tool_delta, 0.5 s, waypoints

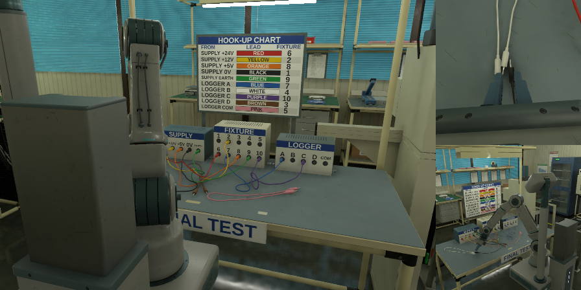R -306 416 1138, -18 87 46, 93 0 37, 17. Base. Camera 466, 0 28 96, 100 0 0

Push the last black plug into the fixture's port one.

R487506532501498499500 B500500499
